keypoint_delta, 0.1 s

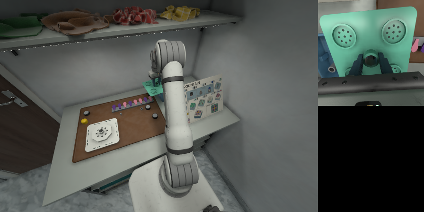R -18 531 719, 0 100 0, -89 0 -45, 35. Base. Camera 707, 0 74 67, 100 0 0

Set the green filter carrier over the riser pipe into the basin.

R509500509468501484531501516 B500500500
